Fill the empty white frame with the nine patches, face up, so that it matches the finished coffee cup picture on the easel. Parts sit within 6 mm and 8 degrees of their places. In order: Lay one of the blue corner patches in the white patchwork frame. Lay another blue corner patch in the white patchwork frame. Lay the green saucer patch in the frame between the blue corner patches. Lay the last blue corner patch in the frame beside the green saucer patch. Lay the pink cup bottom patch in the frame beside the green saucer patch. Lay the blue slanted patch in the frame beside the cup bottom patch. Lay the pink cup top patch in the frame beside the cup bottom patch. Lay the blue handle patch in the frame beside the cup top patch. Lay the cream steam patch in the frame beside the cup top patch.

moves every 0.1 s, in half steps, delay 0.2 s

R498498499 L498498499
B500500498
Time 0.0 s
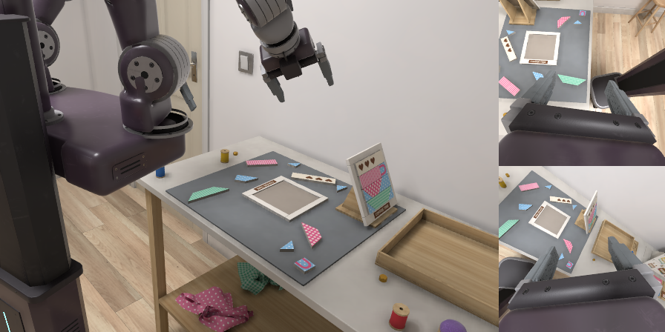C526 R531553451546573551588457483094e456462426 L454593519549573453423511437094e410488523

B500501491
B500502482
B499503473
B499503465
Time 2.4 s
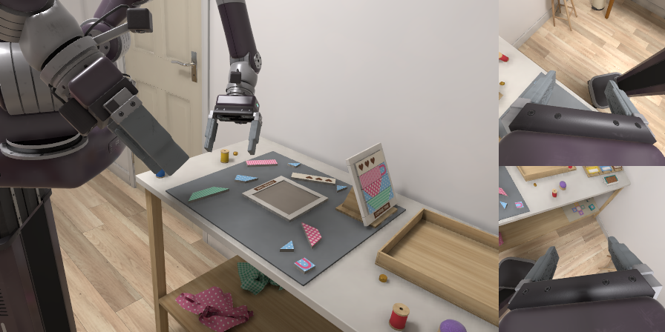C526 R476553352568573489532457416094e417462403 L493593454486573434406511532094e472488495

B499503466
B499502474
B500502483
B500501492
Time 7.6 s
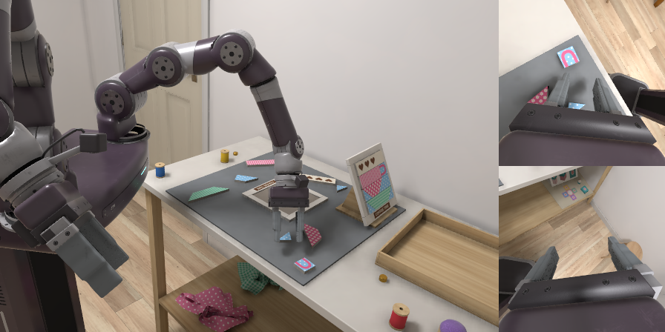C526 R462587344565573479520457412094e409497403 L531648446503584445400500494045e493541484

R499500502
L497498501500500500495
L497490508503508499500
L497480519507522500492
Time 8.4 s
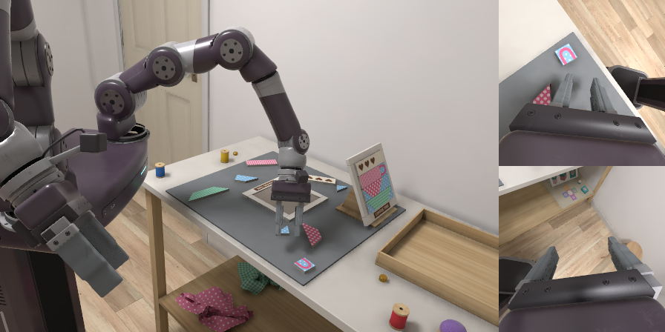C526 R462587345565573479520457412094e409496403 L531645450495586450400500509036e493540485

L496512547516554494500
L496516543514550493500
L496516536512542493500
L497516527508532495500
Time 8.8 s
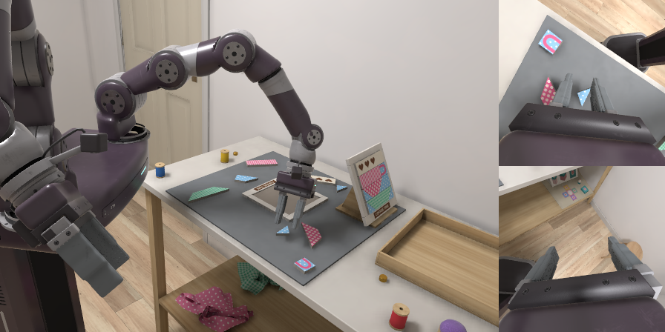C526 R462587345565573479520457412094e409496403 L530645460482592465412500547036e494542486

L498512515505520496500
L498506506
hold
hold
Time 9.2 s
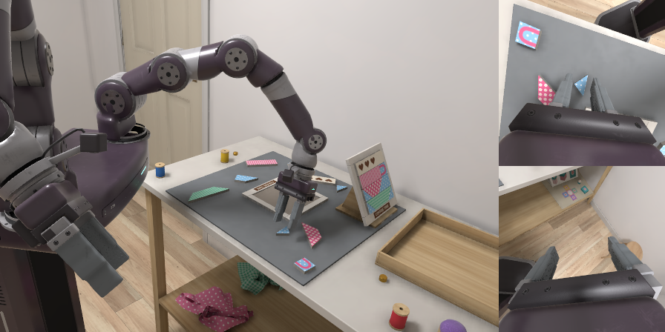C526 R462587345565573479520457412094e409496403 L530649465478594476425500566036e495544486

L497500501
L497514501
L498526499498500499500
L500526500
L499520502
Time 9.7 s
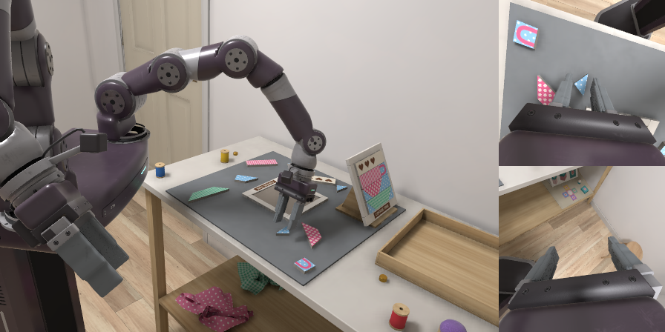C526 R462587345565573479520457412094e409496403 L530650465478595476426500567036e495545486

L497510501
L497504501
hold
L499500502500500500486
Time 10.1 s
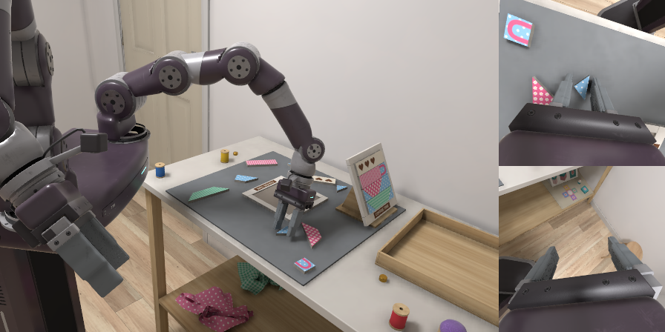C526 R462587345565573479520457412094e409496403 L530655465479595476426500567036e497549486

hold
hold
hold
L498498499500500500497
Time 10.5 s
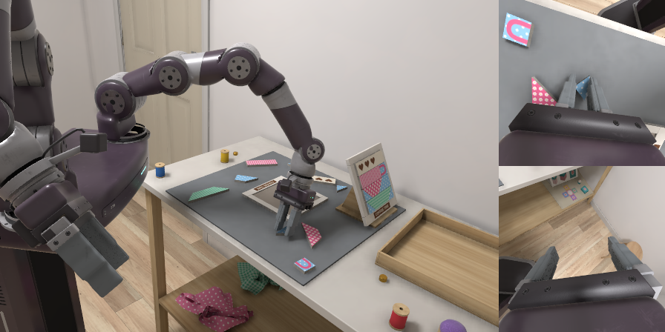C526 R462587345565573479520457412094e409496403 L530655465478595476426500567024e497549486

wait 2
L499498502
hold
L499496502500500500494
L497484501
L499470502501498498500
L500464514500484500500
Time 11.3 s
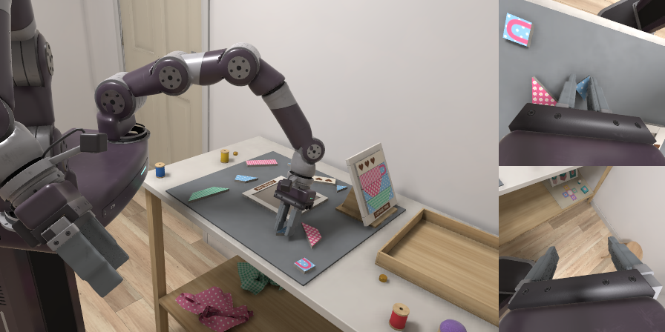C526 R462587345565573479520457412094e409496403 L530655465478595476426500567024e497549486

L504464531500468500500
L505468548500452500500
L507470559500442500500
L507480564500438500500
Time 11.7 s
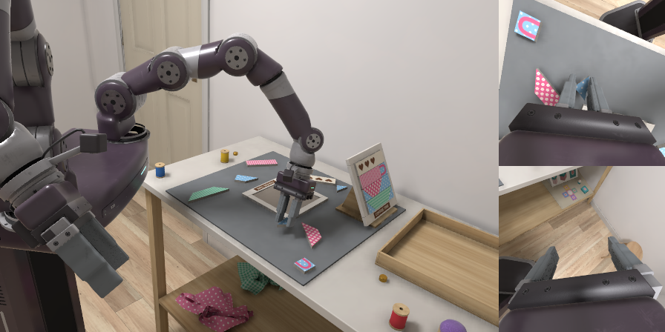C526 R462587344565573479520457412094e409496403 L531648468482595474418500558024e494543489

L508492565500438500500
L508498565500438500500
L510498566500438500500
L510498566500436500500
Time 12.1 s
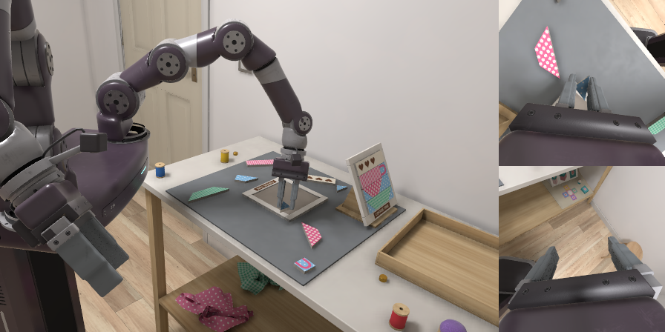C526 R462587345565573479520457412094e409496403 L533644481495594468401501517024e491537498

L507498566502436501500
L509498568502438501500
L509498568500438500500
L508500569501436498500
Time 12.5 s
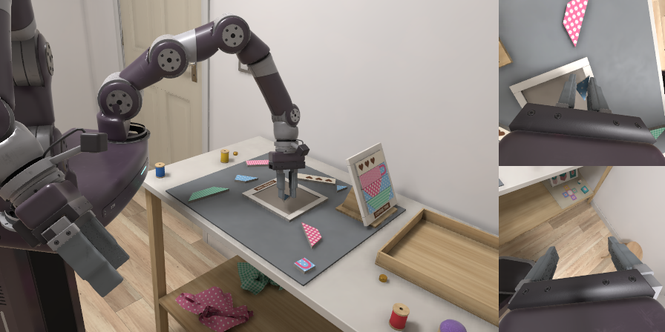C526 R462587345565573479520457412094e409496403 L535644496510594468404500470024e489534507

L507500571503436499500
L507498571502438501500
L507498571502438501500
L507500571502438501500
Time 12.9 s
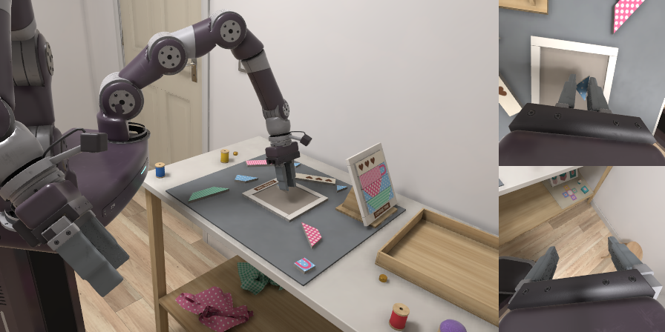C526 R462587345565573479520457412094e409496403 L537644511523594476428500430024e486533514

L505504570502438501500
L504508564503442499500
L503512559503448499500
L501514546501460498500
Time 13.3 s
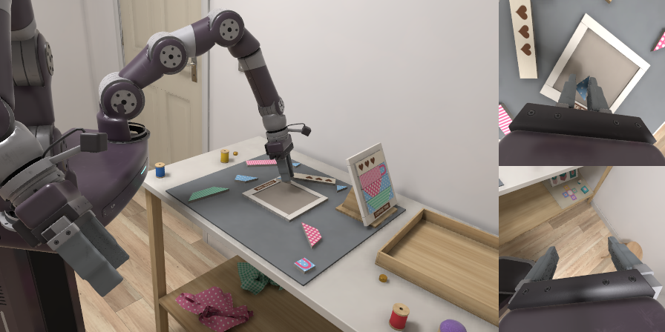C526 R462587345565573479520457412094e409496403 L539645526530595488467499406024e484533519

L503514533501472498500
L499510516502484501500
hold
hold
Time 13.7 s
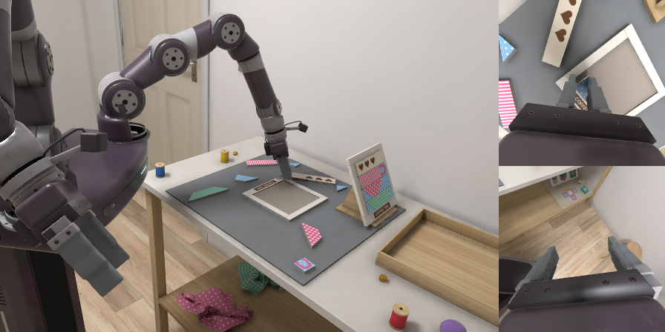C526 R462587345565573479520457412094e409496403 L539648536533594498497499400024e485536523

hold
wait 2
L498496499
hold
hold
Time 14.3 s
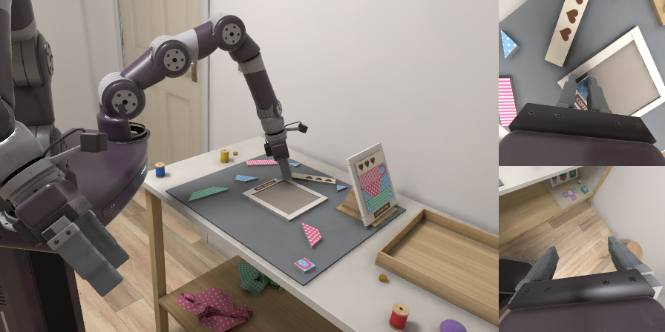C526 R462587345565573479520457412094e409496403 L539648537533595500500500400024e485536522

hold
L503506499499500497500
L504514500
L503516502
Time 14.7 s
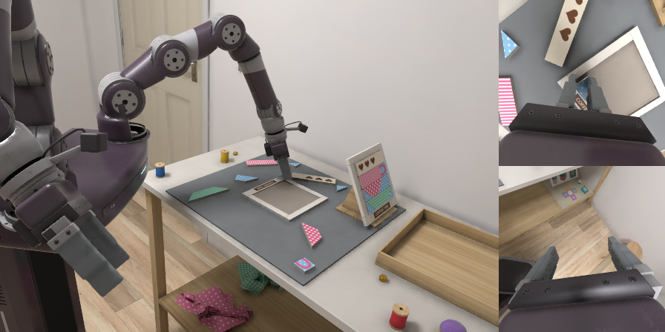C526 R462587345565573479520457412094e409496403 L539648537533594500500500400024e485536522

L502516501501500498500
L499512502
L499506502
L499502502
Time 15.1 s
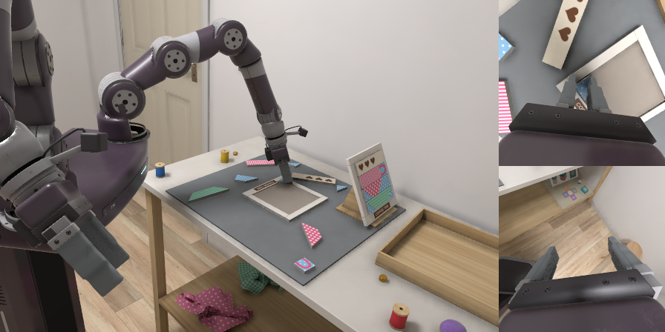C526 R462587345565573479520457412094e409496403 L540652537534594500500500400024e486539523

hold
hold
L496498502
L496498502500500500510
L496498502500500500507
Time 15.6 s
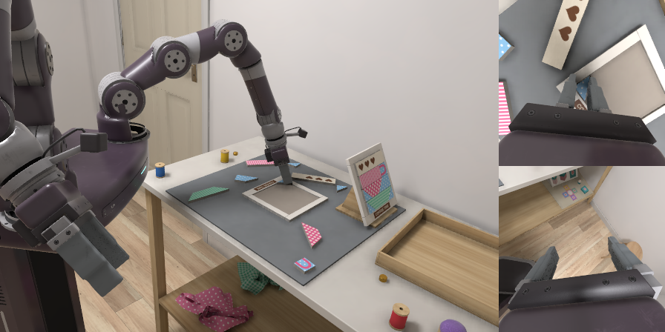C526 R462587345565573479520457412094e409496403 L540653538534594500500500400024e486540523

hold
hold
L498496499
L498486499
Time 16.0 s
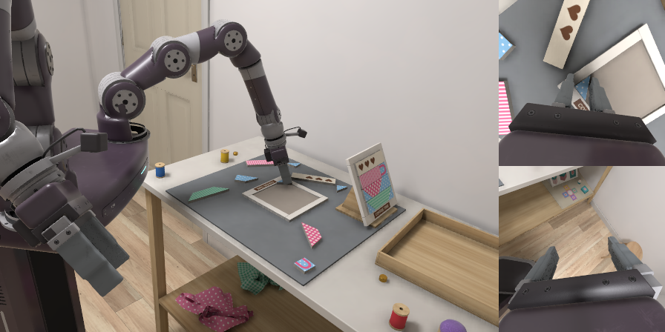C526 R462587345565573479520457412094e409496403 L540653538534594500500500400031e486540524

L501474503501500498504
L508466521500498496500
L514468542498496492500
L523470564499494487500
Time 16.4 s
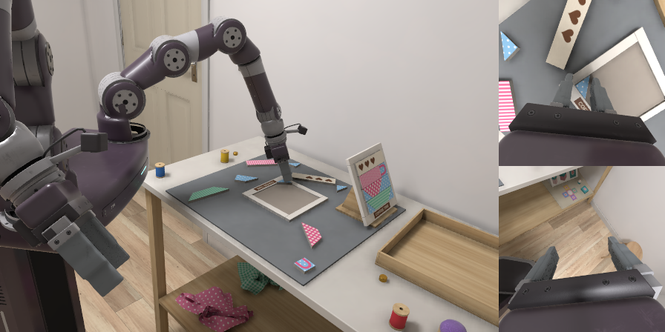C526 R462587345565573479520457412094e409496403 L540650539535594500500500400035e486538523

L529474578501490484500
L532486584502490482500
L532500584502490482500
L530508579504490483500
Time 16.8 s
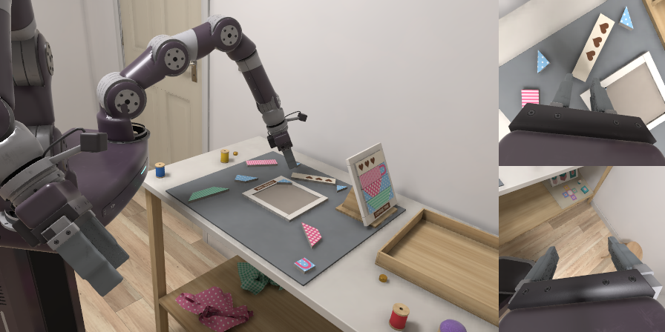C526 R462587345565573479520457412094e409496403 L545644553543590502505500400035e482538529

L525512568502492485500
L520512553502494489500
L515512540503494492500
L509506520502496494500
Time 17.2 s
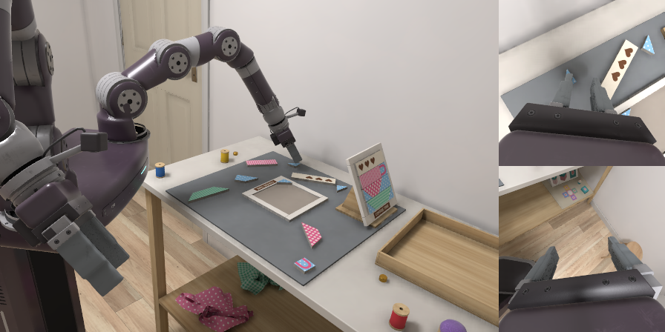C526 R462587345565573479520457412094e409496403 L551646569553585506511500401035e481546537

L501502506
hold
hold
L499510497
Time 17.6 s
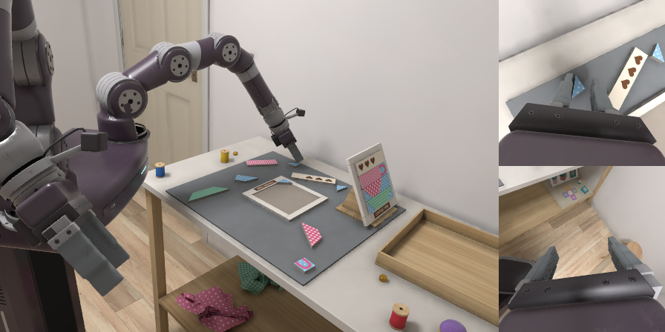C526 R462587345565573479520457412094e409496403 L553648573555583507513500401035e481551540

L499522497500502500500
L498524499
L499516502
L498510499
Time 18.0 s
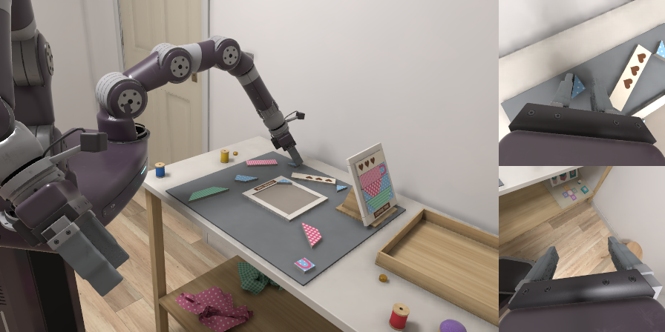C526 R462587345565573479520457412094e409496403 L553651573555583507512500401035e482553540

L498502499
hold
hold
hold
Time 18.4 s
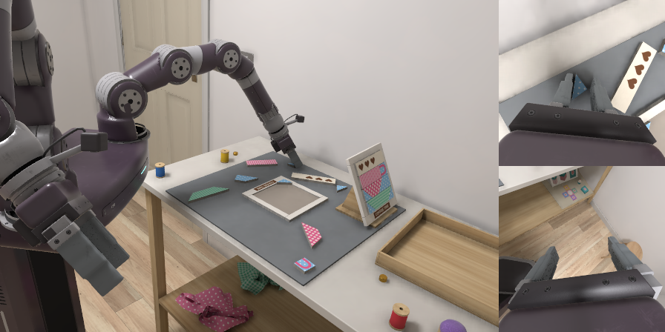C526 R462587345565573479520457412094e409496403 L553654573555583507512500401035e482555541

L498498499500500500487
hold
hold
hold
hold
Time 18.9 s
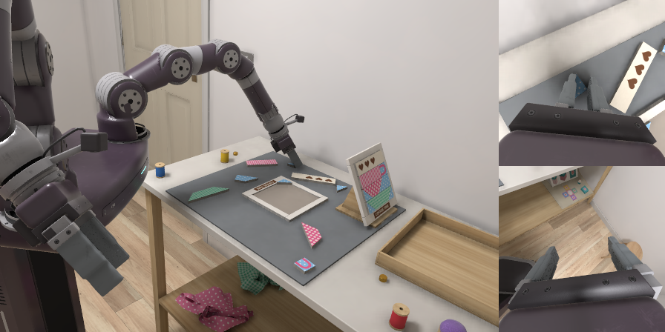C526 R462587345565573479520457412094e409496403 L553654573555583507512500401025e482555541

L498498499501500498496
hold
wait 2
L498482499500500500504
L496466495500502500500
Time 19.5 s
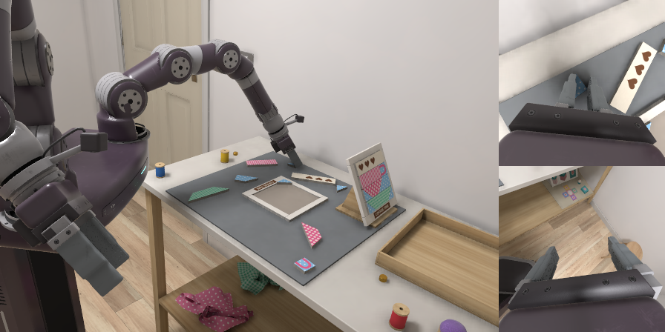C526 R462587345565573479520457412094e409496403 L553654573555583507512500401024e482555541

L486460477500516500500
L472466454499534502500
L459468434499552502500
Re500502500 L450472418500562500500e484456499
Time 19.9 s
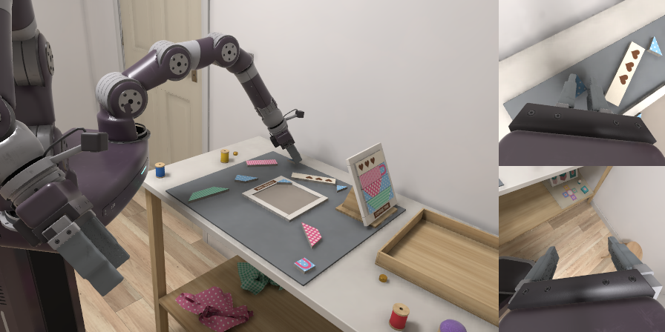C526 R462587345565573479520457412094e409496403 L551648570556583503505501400024e481551540

L446480411498568499500
L444492410497570501500
L444498410497570501500
L441500410497570501500
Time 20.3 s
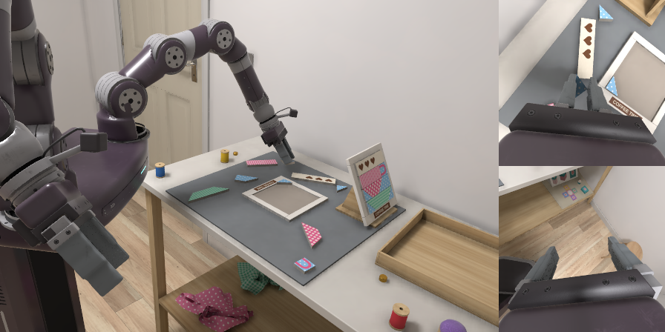C526 R462587345565573479520457412094e409497403 L541643554552583480461501408024e477542539

L443498411499570502500
L440498412499570502500
L442500413499570502500
L441504415499570502500
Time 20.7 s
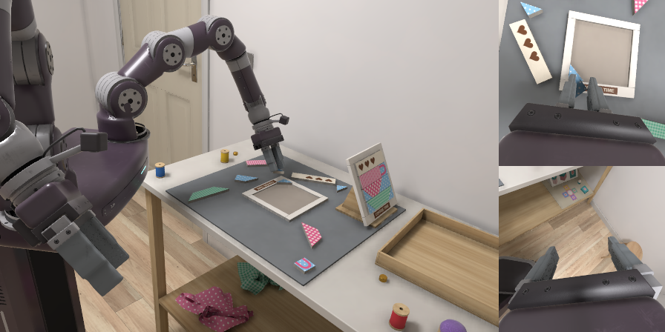C526 R462587345565573479520457412094e409497403 L530643535535584458422501438024e477539537

L445508422499566502500
L449512432499558502500
L459514445497544501500
L472514463498532499500
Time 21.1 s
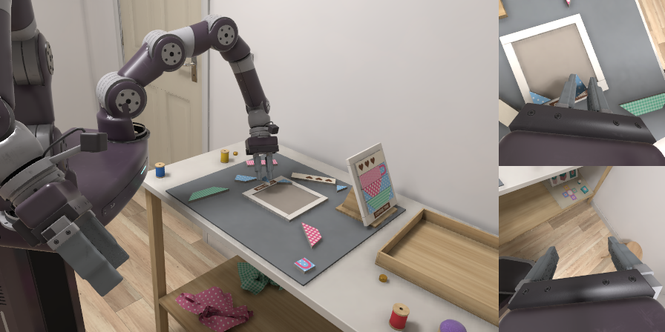C526 R462587345565573479520457412094e409497403 L519645518511584447402500481024e480538531

L484508480500518500500
hold
hold
hold
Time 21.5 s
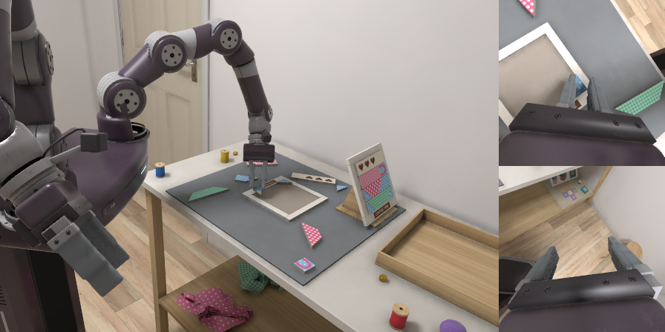C526 R462587345565573479520457412094e409497403 L514648512500584445400500501024e483540528

L501506503
L501514506
L501518503
L499518502501500498500
L496514500
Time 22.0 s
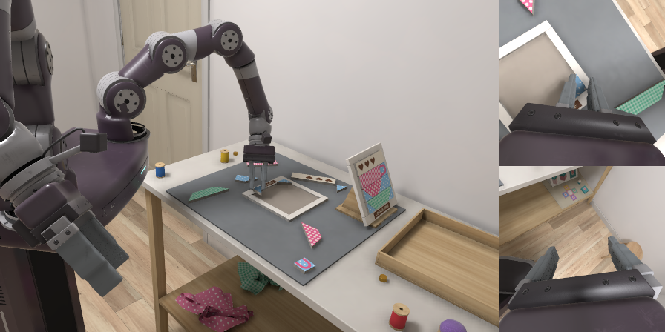C526 R462587345565573479520457412094e409497403 L514649512499584445400500501024e483541528

L494508498
L496504500
hold
hold
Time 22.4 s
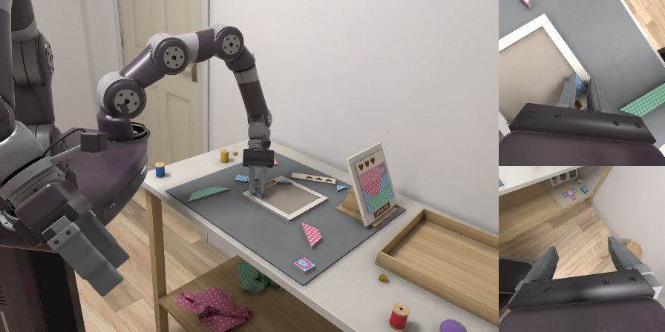C526 R462587345565573479520457412094e409497403 L514652512500584445400501501024e484543529

L498498499500500500510
L498498499500500500507
L498496499
L498486499
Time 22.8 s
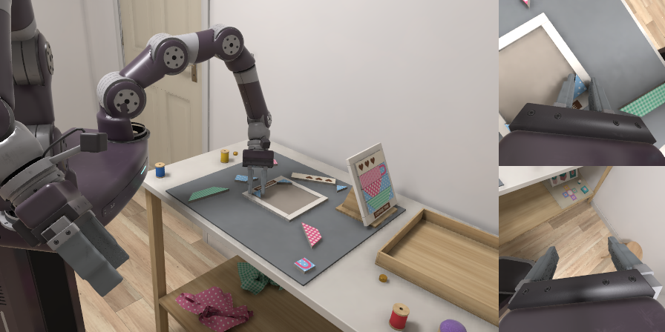C526 R462587345565573479520457412094e409497403 L513653512500584445400501501034e484544529

L496474500500504500507
L481468500500516500500
L463468502501532498511
L446470506503548499500
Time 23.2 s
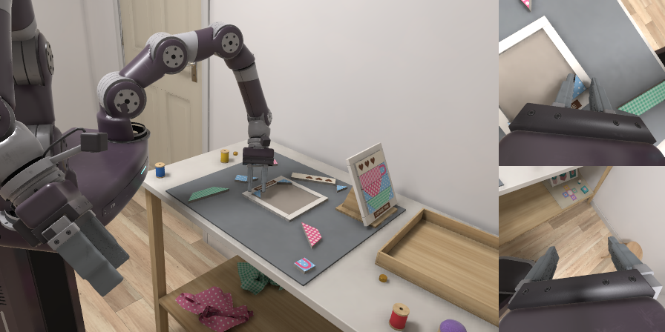C526 R462587345565573479520457412094e409497403 L513650512499584445400501502035e483542528

L438474512503560499500
L434484517503564499500
L434494525503566499500
L438498529503566499500
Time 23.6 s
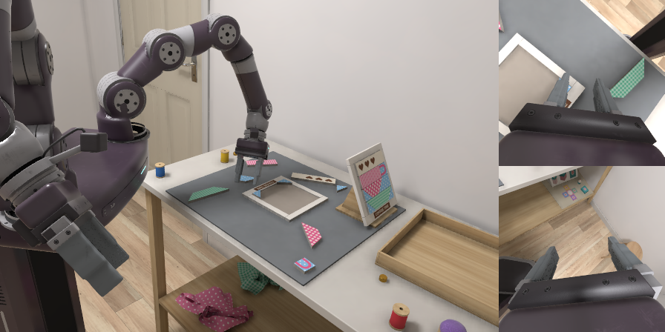C526 R462587345565573479520457412094e409497403 L503644514484585450406501533046e481536527

L444498535504566498500
L451498540504568498500
L454500542504568498500
L462500545504568498500
